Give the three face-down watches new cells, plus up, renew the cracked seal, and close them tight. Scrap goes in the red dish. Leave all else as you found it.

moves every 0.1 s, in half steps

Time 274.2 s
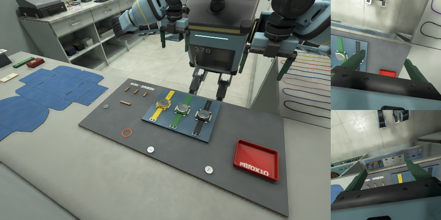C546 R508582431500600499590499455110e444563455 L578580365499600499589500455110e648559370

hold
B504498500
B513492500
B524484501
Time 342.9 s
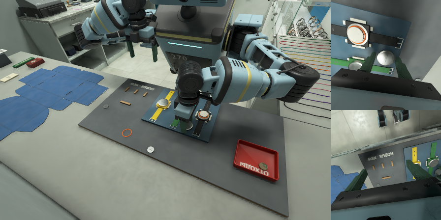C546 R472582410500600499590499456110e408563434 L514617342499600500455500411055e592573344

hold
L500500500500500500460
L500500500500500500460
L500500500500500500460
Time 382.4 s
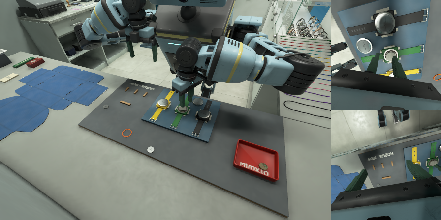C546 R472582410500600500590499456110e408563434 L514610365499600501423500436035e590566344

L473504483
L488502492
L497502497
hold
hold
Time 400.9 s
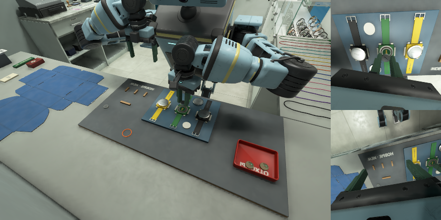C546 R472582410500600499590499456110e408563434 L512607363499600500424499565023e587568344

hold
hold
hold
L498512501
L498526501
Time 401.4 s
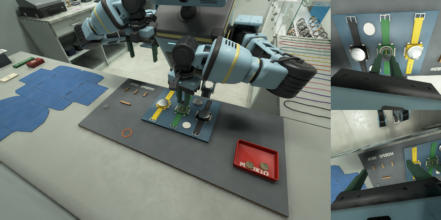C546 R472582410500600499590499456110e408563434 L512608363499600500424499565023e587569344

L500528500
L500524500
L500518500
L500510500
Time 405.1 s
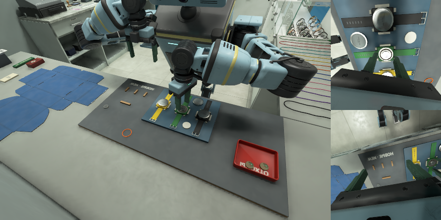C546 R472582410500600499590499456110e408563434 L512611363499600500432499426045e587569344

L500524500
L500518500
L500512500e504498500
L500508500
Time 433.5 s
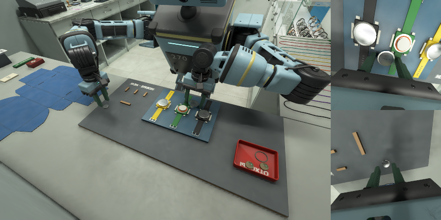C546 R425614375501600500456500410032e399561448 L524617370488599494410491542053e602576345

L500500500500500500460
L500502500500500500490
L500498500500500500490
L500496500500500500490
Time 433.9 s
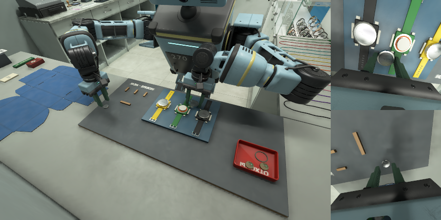C546 R425614375501600500456500410032e399561448 L524616370488599494410491542046e602576345

L500490500
L500482500
L498480501502492499500
L495484498504480498500
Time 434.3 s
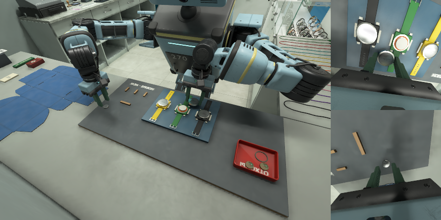C546 R425614375501600500456500410032e399561448 L524613370488599495408491537046e602574345

L491484495505470496500
L485478491505468496500e479480496
L477476486505468496500e474476496
L468478481505468496500
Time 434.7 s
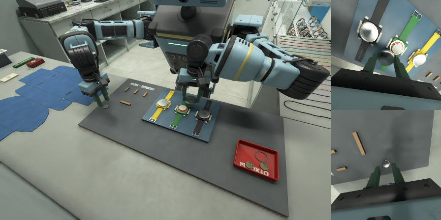C546 R425614375500600500456500410032e399561448 L520608368493600496401493513046e597571345

L464484478505468496500
L466492478505468496500
L472498481504468494500
L480500489504468494500
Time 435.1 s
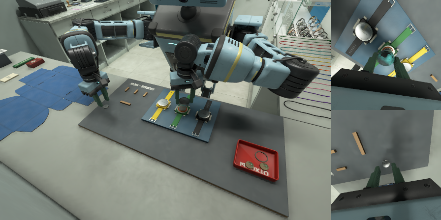C546 R425614375500600500456500410032e399561448 L513607364498600499401498488046e588569344

L489500494503456497500
L497500497502434499500
L499500498500420500500
L500500500500416500500e501484502
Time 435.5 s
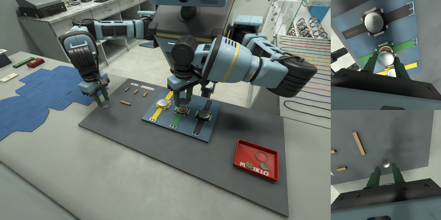C546 R425614375500600500456500410032e399561448 L512607363499600500419499441046e587568344

L500500500500434500500e505478502
L500500500500470500500
hold
hold
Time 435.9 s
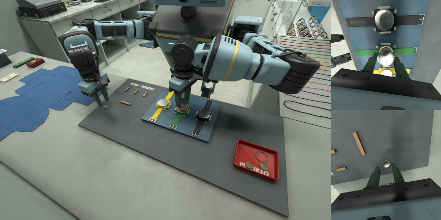C546 R425614375501600500456500410032e399561448 L512607363499600500434499425046e587565345

L500514500500500500500
L500528500
L500530500
L500524500
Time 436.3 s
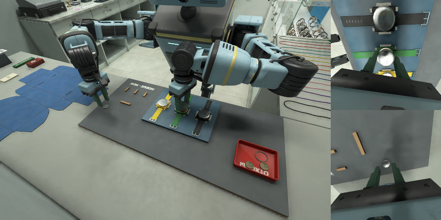C546 R425614375501600500456500410032e399561448 L512612363499600500434499425046e587567344

L502518499
L502512499
L500508500
L498506501500506500500
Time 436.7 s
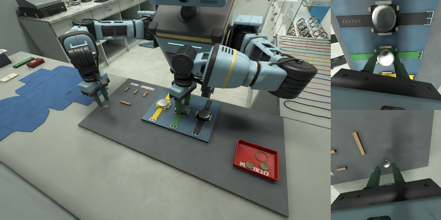C546 R425614375501600500456500410032e399561448 L512615363499600500434499425046e588569344

L500504500500546500500
L500502500500588500500
L500502500500606500500e500502500
L500502500500610500500
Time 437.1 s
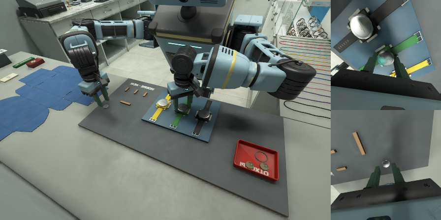C546 R425614375501600500456500410032e399561448 L512615363499600500402499480046e587570344

L500502500500610500500
L501502502500608500500
L501502502500608500500
L500502500500610500500e500502500
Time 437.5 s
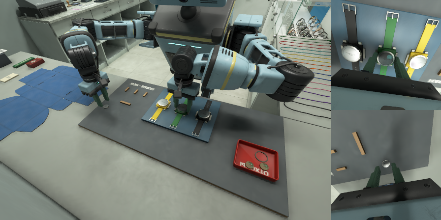C546 R425614375501600500456500410032e399561448 L512615363499600500420499559046e587572344

L500502500500610500500
L500502500500610500500
L500502500500610500500
L501502502500608500500
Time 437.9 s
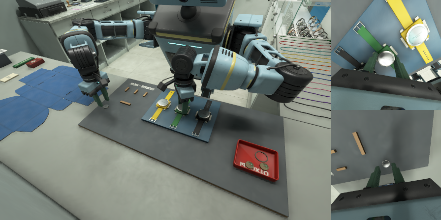C546 R425614375501600500456500410032e399561448 L512615363499600500491500600046e587573344

L500502500500608500500e500502500
L500502500500610500500
L500502500500610500500
L500502500500608500500
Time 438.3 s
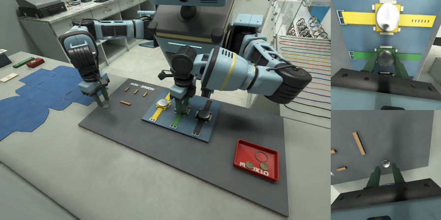C546 R425614375501600500456500410032e399561448 L512615363499600500567501574046e587574344

L500502500500608500500
L500502500500610500500
L500502500500610500500e500500500
L500502500500608500500
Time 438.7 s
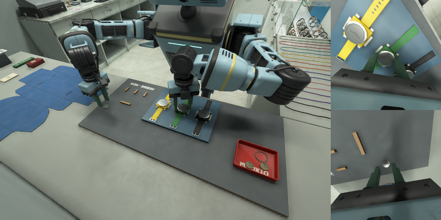C546 R425614375501600500456500410032e399561448 L512615363499600500600501500046e587575344

L500502500500608500500
L500502500500610500500
L500500500500610500500
L500500500500608500500e500500500
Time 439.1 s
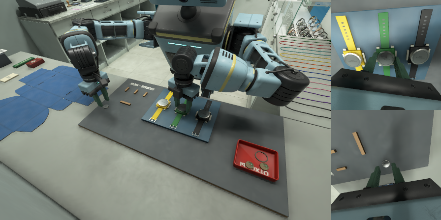C546 R425614375501600500456500410032e399561448 L512615363499600500574501433046e586576344

L500500500500608500500
L500500500500602500500
L500500500500564500500
L500500500500522500514
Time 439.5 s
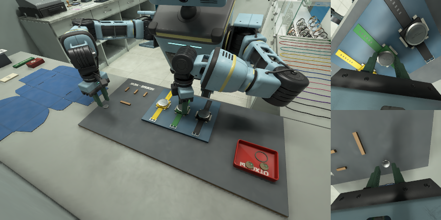C546 R425614375501600500456500410032e399561448 L512615363499600500514500401046e586576344

L500500500500502500509
hold
hold
L500500500500492500500e500490500
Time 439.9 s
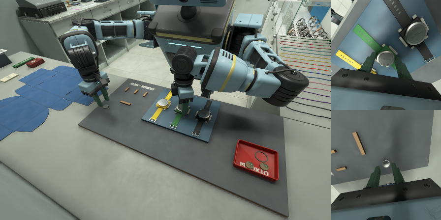C546 R425614375501600500456500410032e399561448 L512615363499600500515500401055e586576344

L500500500500454500500e504470500
L500500500500412500500
L500500500500394500500e504482500
L500502500500392500500
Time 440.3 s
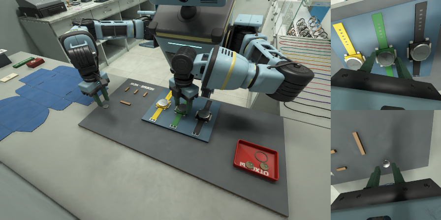C546 R425614375501600500456500410032e399561448 L512615363499600500572500430055e587572344

L500500500500392500500
L500500500500392500500
L500498500500390500500
L500498500500390500500e504488500
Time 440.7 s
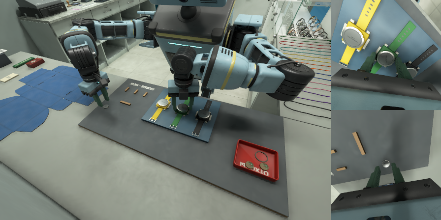C546 R425614375501600500456500410032e399561448 L512615363499600500600501506055e587571344

L500500500500392500500
L500502500500400500500
L500500500500438500500
L500500500500478500500
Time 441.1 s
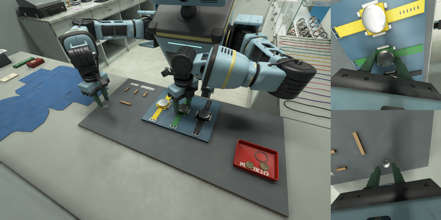C546 R425614375501600500456500410032e399561448 L512615363500600500579500561055e587569344

hold
L500500500500500500460
L500500500500500500460
L500500500500500500460
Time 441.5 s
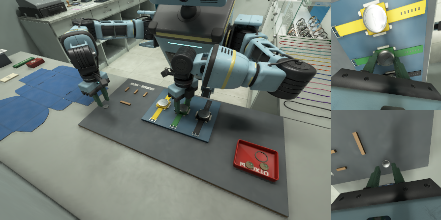C546 R425614375501600500456500410032e399561448 L512615363500600500579500561046e587569344

L500500500500502500490
L500500500500508500490
L500500500500546500490
L500500500500588500500
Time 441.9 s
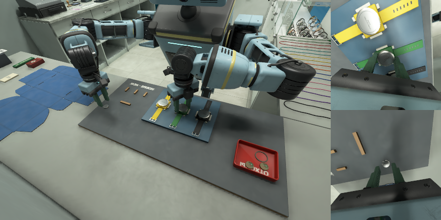C546 R425614375501600500456500410032e399561448 L512615363499600500592501540046e587570344

L501500502500606500500e502502499
L501500502500608500500
L501500502500608500500
L500500500500610500500
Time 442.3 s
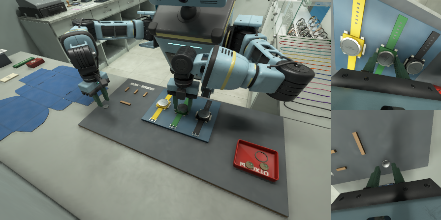C546 R425614375501600500456500410032e399561448 L512615363499600500591501459046e587571344

L500500500502610499500e502506499
L500500500502608499500
L501500502500608500500
L501500502500602500500e500502500
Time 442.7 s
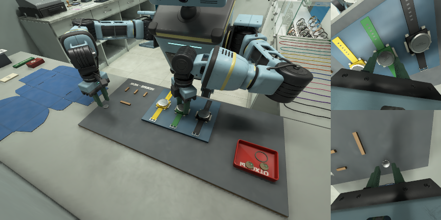C546 R425614375501600500456500410032e399561448 L512615363499600500532500405046e587573344

L500500500500564500500
hold
hold
hold
L500500500500500500514
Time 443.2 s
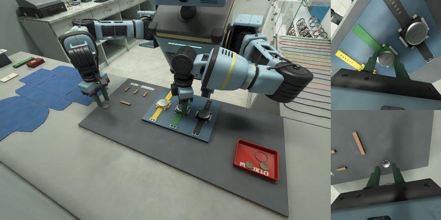C546 R425614375501600500456500410032e399561448 L512615363499600500514500401046e587573344

L500500500500500500509
hold
hold
L500500500500476500500
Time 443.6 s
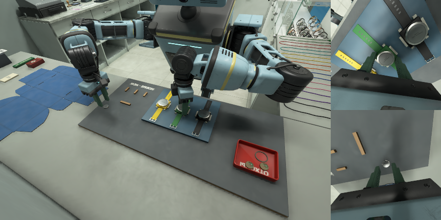C546 R425614375501600500456500410032e399561448 L512615363499600500514500401055e587573344

L500500500500432500500
L500500500500402500500
L500500500500394500500e500492500
L500500500500394500500
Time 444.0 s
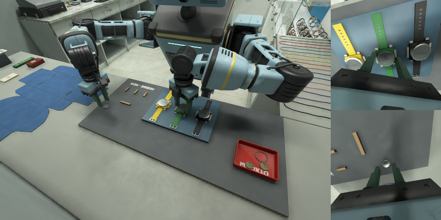C546 R425614375501600500456500410032e399561448 L512615363499600500571500429055e587572344

L500498500500392500500
L500498500500392500500
L500500500500394500500e504490500
L500500500501394502500
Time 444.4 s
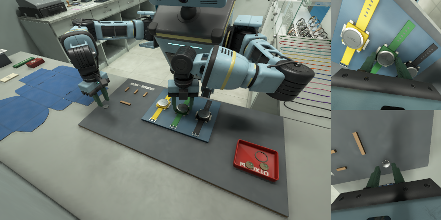C546 R425614375501600500456500410032e399561448 L512615363500600500600500504055e587570344

L500500500500392500500
L501502502500392500500
L500500500500394500500e504490500
L500500500500394500500
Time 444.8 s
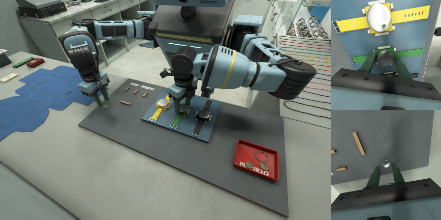C546 R425614375501600500456500410032e399561448 L512615363499600500566500576055e587569344

L500498500500394500500
L500500500500394500500
L500500500500392500500e504492500
L500500500500392500500
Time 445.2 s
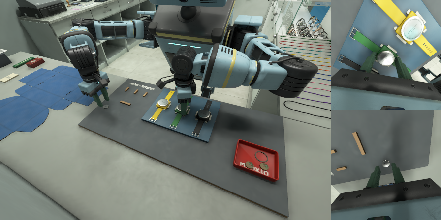C546 R425614375501600500456500410032e399561448 L512615363499600500489500599055e588568344

L500500500500394500500
L500500500500394500500e503488501
L500500500500392500500
L500500500500392500500
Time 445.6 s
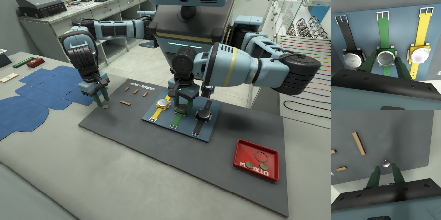C546 R425614375501600500456500410032e399561448 L512615363499600500420499560055e588566344

L500500500500394500500
Re500502500 L500500500500394500500e499486503
L500500500500392500500
L500498500500392500500
